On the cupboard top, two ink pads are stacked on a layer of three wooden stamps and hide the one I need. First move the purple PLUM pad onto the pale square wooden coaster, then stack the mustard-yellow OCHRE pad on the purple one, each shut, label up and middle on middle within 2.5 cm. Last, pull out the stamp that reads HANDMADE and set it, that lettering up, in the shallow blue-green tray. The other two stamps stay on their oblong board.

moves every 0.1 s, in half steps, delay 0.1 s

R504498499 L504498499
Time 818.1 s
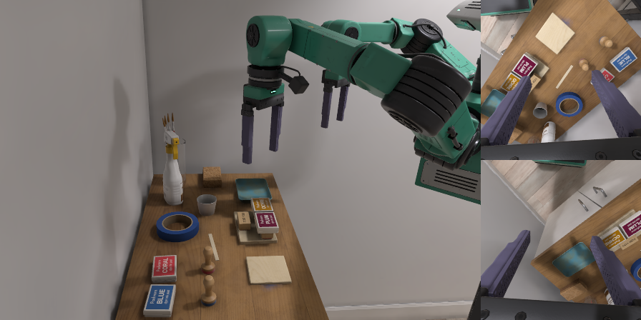C523 R568585504500600500436501423080e633530537 L514580430500600500436500423080e568534380

L504500497
L499510492
L493528483502500498500
L491548477503502495500e489542481
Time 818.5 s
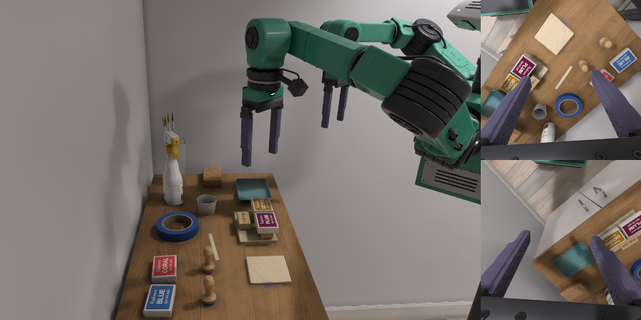C523 R568585504500600500436501423080e632530537 L514582429501600500436501423080e568535380

L491570477503506495500e483562478
L494588487503512493500e479574483
R502500502 L499602504503520493500e475582492
L506610529501528496500e466588505
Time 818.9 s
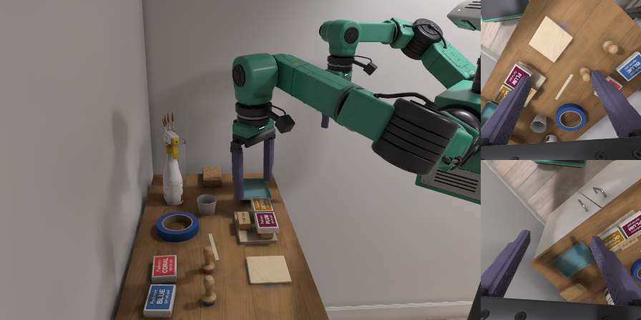C523 R568585504500600500436501423080e632530537 L511599425506600504432507427080e565548376

L514608557502536498500e460588520
L522598582502542500500e458588532
L528584597500548502500e460580544
L531564605501550508500e461558554
